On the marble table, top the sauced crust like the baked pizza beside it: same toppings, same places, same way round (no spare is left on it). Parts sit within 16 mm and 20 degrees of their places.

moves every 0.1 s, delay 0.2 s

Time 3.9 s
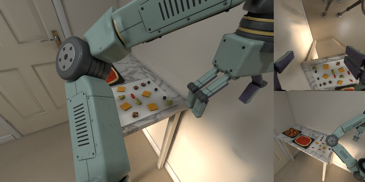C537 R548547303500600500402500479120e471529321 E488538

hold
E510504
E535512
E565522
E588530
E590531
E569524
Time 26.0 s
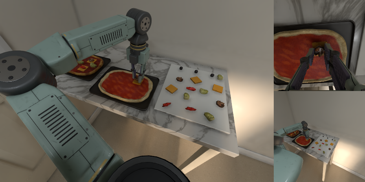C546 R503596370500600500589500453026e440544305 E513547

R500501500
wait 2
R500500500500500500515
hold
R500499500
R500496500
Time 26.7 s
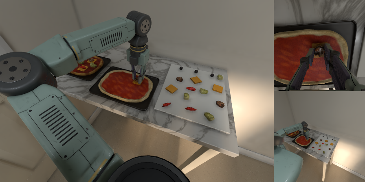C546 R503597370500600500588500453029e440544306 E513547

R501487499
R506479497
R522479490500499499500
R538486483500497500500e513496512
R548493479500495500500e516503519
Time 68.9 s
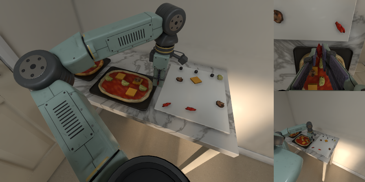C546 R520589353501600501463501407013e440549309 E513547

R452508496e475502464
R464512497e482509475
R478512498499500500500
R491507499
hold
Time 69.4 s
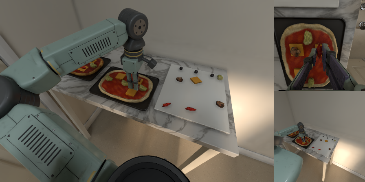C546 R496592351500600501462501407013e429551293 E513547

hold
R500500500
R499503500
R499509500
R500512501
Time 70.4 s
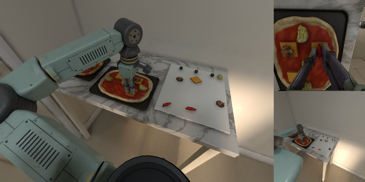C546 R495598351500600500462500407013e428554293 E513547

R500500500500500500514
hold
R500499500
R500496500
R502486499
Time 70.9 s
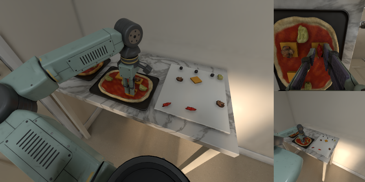C546 R495597351500600500462500407028e428553293 E513547

R507477497500499500500
R524478489500490500500
R541486480500480500500
R552493475500472500500
R553498475500467500500e523474517
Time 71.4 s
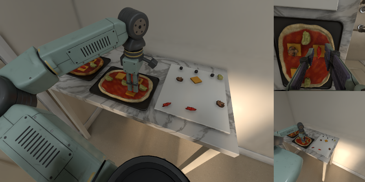C546 R504589347500600500475500403027e432546295 E513547

R554504475500465500500e524492529
R551508476500468499500e524503533
R540514481500473499500e520511531
R527517486500479499500e514510522
R513512493499489499500e507507511
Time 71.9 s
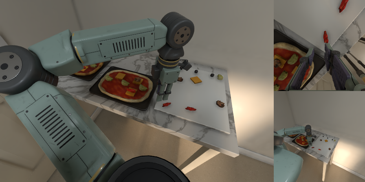C546 R530592334499600501530501405027e444541308 E513547

R505505498
hold
hold
R501512501500501500500
R502522501500502500500
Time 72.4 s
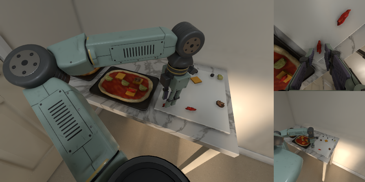C546 R533595333500600500539500408027e446543311 E513547

R502518501
R501506500
hold
hold
R500500500500500500484
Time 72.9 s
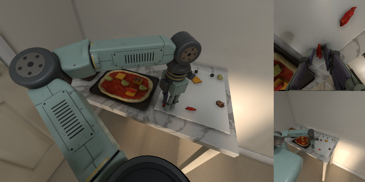C546 R534601333500600500538500407027e446545313 E513547

hold
hold
hold
hold
R500500500500500500497
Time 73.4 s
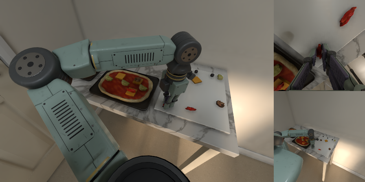C546 R534601333500600500538500407013e446545313 E513547

R500498501
R500489501
R498478502500498500500
R488472509500487500500
R478474518500474500500
R470483526500463500500e487492481
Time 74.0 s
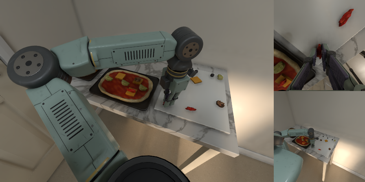C546 R533595334500600500540500408013e445542310 E513547

R466491529500457500500e486503486
R464498530500454500500e487503486
R464500531500454500500
R465500531501454501500e493495487
R465500530501454501500e493504493
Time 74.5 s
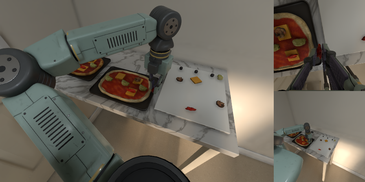C546 R517589348501600500591499458013e439540301 E513547

R464500530500454500500e494503494
R464500530500454500500e498496494
R463500531500453501500e499496496
R464501531501454501500e498506502
R465504531501456500500e499507504
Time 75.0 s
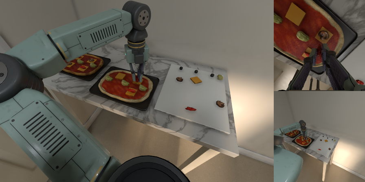C546 R498588364501600499592500540013e437540298 E513547

R466507530500458500500
R474510523500466501500
R482512516501474501500
R491509508501486501500
hold
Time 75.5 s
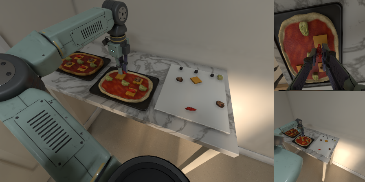C546 R481592378500600499543500590013e437542300 E513547

hold
R501500500
R500501500
R501506500
R501511500
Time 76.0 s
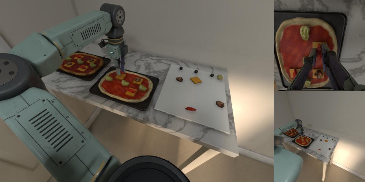C546 R480593379500600500536500593013e437542300 E513547

R500511500
R499508500
hold
hold
R501500500
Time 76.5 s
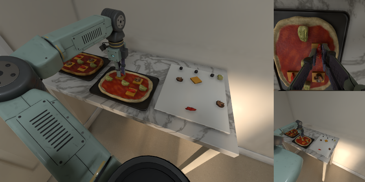C546 R480598379500600500536500593013e436544300 E513547

hold
hold
hold
R500499500500500500540
R500499500500500500540
R500499500500500500540
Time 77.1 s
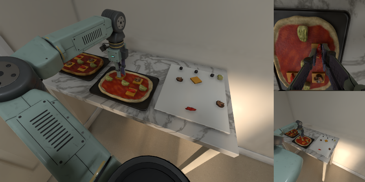C546 R480598379500600500536500593013e436544300 E513547

R500496500
R502487500
R507478499500501500500
R524479498500504500500
R543485498500508500500
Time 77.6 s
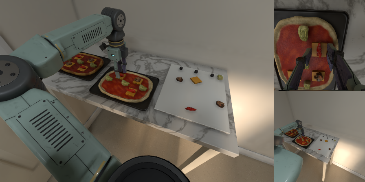C546 R481594379500600500536500593049e438541301 E513547

R555493497500513500500
R556498496500514500500
R556499496500515500500
R556499496500515500500
R556500497500515499500e526503525
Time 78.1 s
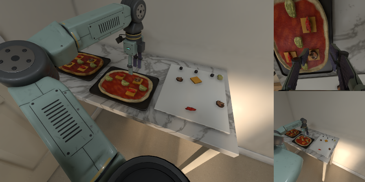C546 R504589378500600500553500585054e448538310 E513547

R556501497500515499500e528504525
R555500497500515499500e531503524
R555500496500515500500
R555500496500515500500
R557500496500516500500
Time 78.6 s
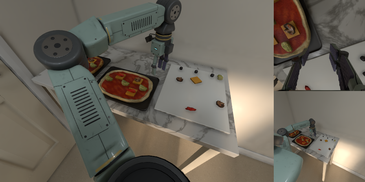C546 R533588376500600500574500567054e464539323 E513547

R556500496500515499500
R557501496501515499500
R556504497501515499500
R554508497501514500500
R541514498500511500500
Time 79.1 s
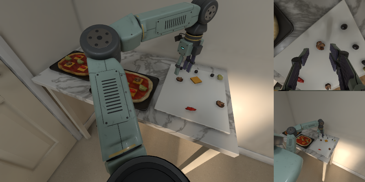C546 R563589373500600500590500544054e486540332 E513547

R528517498500508499500
R513512500500504499500
hold
R500500500
hold
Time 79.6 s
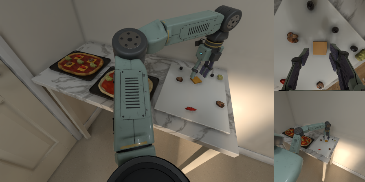C546 R579595372500600500595500530054e497544336 E513547

R499502500
R500511500
R500520499
R500517500
hold
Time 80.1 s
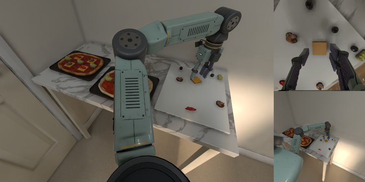C546 R579597372500600500595500530054e496545336 E513547

R500500500501501500500
hold
R500500500500500500500
R500500500500500500486
R501500500500500500500
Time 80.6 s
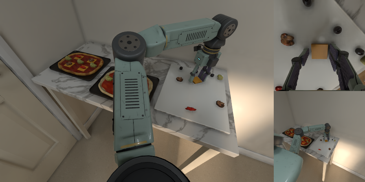C546 R579601372500600501596500530054e496546336 E513547

hold
R500500500
hold
hold
R500498500
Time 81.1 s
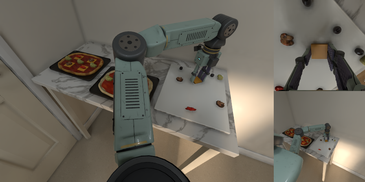C546 R579600372500600500595500530041e496546336 E513547

R499487500
R496475499
R480471497500503500500
R462475496500506500500
R450485495500509500500e455497489
R447493494499510500500
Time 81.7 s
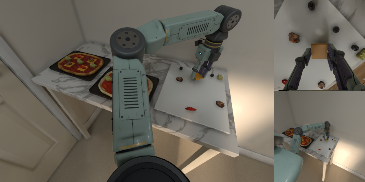C546 R573591372500600501596500527041e489541334 E513547

R445499493499511500500
R446500493499510501500
R445500493500510501500
R446500493499510500500
R446501494499511500500
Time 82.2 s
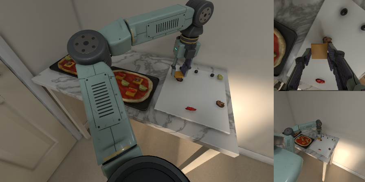C546 R546588368500600501600500510041e465542325 E513547

R446501494499511501500
R445500493500511501500
R445500493500510501500
R444500494500510500500
R446500494499510500500e471505468
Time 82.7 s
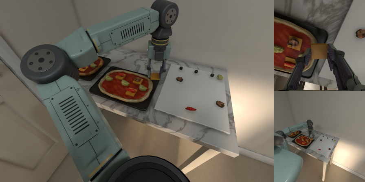C546 R517588365500600501599500490041e444547311 E513547

R445500494499511501500e474498465
R445501493500511501500e476502466
R447503493500510501500e478506468
R448506494500509500500e482498465
R457509495499508500500e487496471
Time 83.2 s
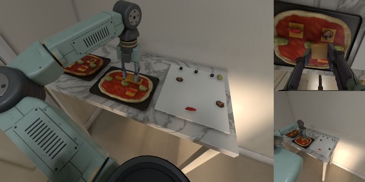C546 R489589362500600501596500472041e430550294 E513547

R469511496500506501500
R485509499500503501500
hold
hold
hold
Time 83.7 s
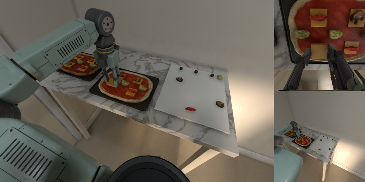C546 R472593360500600500592500462041e425550285 E513547

R500509500
R500517500
R500517500
R501511500
R501506499
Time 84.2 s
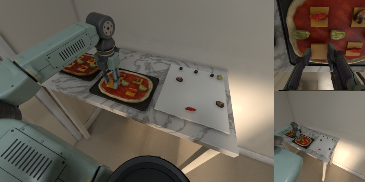C546 R473597360500600500592500462041e425552285 E513547

hold
hold
R500499500500500500509
hold
R500498500
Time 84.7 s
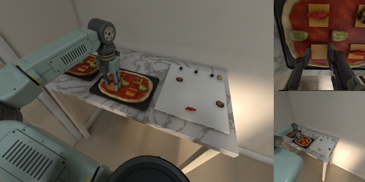C546 R473600360500600500592500462042e424553285 E513547

R500496500
R501486501
R505477501500499500500
R522475504500494500500
R541480507500487500500
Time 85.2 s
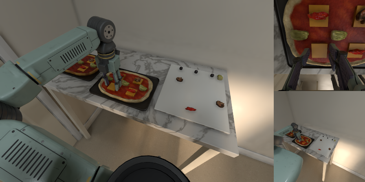C546 R473596360500600500592500462051e425550285 E513547

R553489509500482500500
R555496509500479500500
R555499509500478499500
R556499510500477499500e528494534
R556500510500477500500e529502537
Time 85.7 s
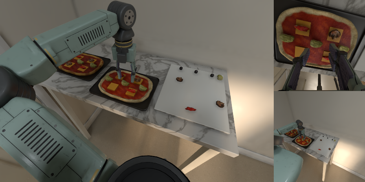C546 R496589364500600500599500489051e437540299 E513547

R556500510500477500500e532498534
R556500510500477500500e535499534
R554500509501478499500e535503532
R555500509501478499500e538501529
R556501509500477500500e543495526
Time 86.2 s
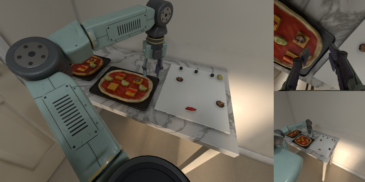C546 R524588369499600499596501529051e455540318 E513547

R556503509500478500500e544502526
R552508509501479499500e541511526
R540515507501483499500e530513519
R528517505501487499500
R513512503
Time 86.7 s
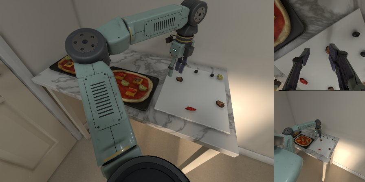C546 R553591373500600500577500563051e476542330 E513547

R504504501500498500500
hold
hold
R499511500500502500492
R499520500500503499500
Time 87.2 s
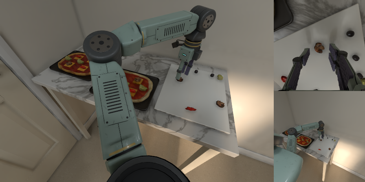C546 R558594374500600500572500570051e479544332 E513547

R500517500
R500507500501501500500
hold
hold
hold
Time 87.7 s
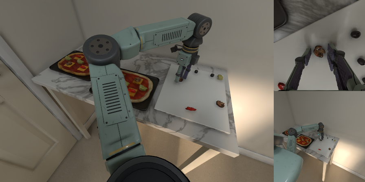C546 R558600374500600500574500567043e478546332 E513547

hold
R500500500500500500482
hold
hold
hold
hold
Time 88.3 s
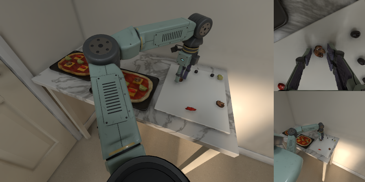C546 R558600374500600501574500567034e478546332 E513547

hold
hold
hold
R500493500
R500482500
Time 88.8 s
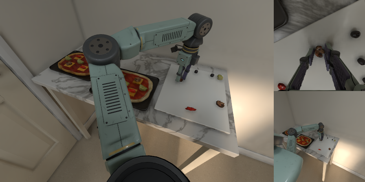C546 R558600374500600501574500567026e478546332 E513547

R491473499499507500500
R475473496499519500500
R460480494500532500500
R453489493500541500500
R451496492500545500500
